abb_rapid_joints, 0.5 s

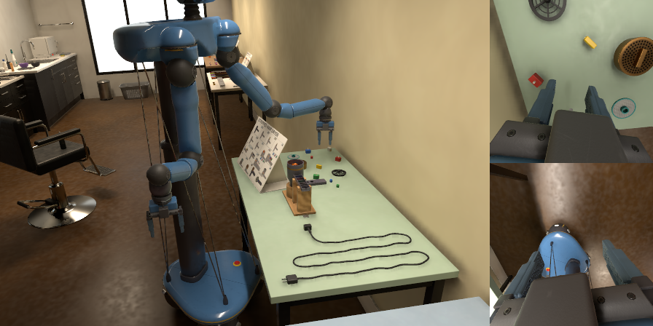R joints 80 -6 117 0 -111 -25, 135 -520 138, 0 0 -100, -82 -58 0, 94. L joints 41 32 63 8 -99 -117, 497 537 125, 3 -14 -99, -97 -23 0, 48. Torso joints 783. Base. Camera 856 -1459 886, -36 84 -40, 93 37 -5
T_ROB_R: MoveAbsJ [79.8,-5.8,116.9,-0.1,-111.2,-24.9], vmax, fine, tool0;
T_ROB_R: g_MoveTo 94.0;
T_ROB_L: MoveAbsJ [40.8,31.5,63.2,7.6,-98.5,-116.7], vmax, fine, tool0;
T_ROB_L: g_MoveTo 48.4;
Set_torso [782.5];
Set_base [0.0,0.0,0.0];

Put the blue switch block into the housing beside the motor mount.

T_ROB_L: MoveAbsJ [55.2,33.1,53.6,7.2,-90.3,-118.0], vmax, fine, tool0;
